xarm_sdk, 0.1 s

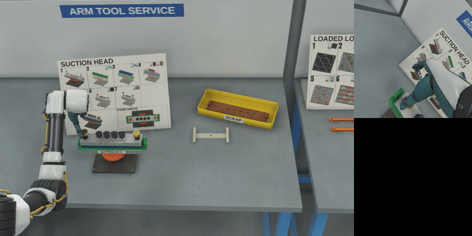R 610 -211 155, -1 0 -100, 91 41 -1, 96, tips 17 -14 123, 24 101 125, 7 101 125, -10 40 66, -22 39 60. Base. Camera -595 -687 1379, 71 6 -70, 4 -100 -5
arm.set_servo_cartesian([609.7, -211.3, 154.9, -179.5, -0.4, 114.0])
arm.set_gripper_position(850)
arm.move_thumb(16.5, -13.7, 122.6)
arm.move_index(23.7, 101.3, 125.5)
arm.move_middle(6.7, 101.2, 125.1)
arm.move_ring(-9.8, 40.1, 66.0)
arm.move_little(-21.6, 39.3, 59.6)
base.move(0.0, 0.0, 0.0)

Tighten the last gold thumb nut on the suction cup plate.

arm.set_servo_cartesian([631.2, -208.4, 155.5, -179.8, -0.2, 114.1])
arm.set_gripper_position(817)
arm.move_thumb(14.6, -6.4, 124.9)
arm.move_index(23.6, 102.2, 125.1)
arm.move_middle(6.7, 101.6, 125.4)
arm.move_ring(-9.9, 40.0, 65.5)
arm.move_little(-21.5, 39.3, 60.0)
base.move(0.1, 0.0, 0.0)
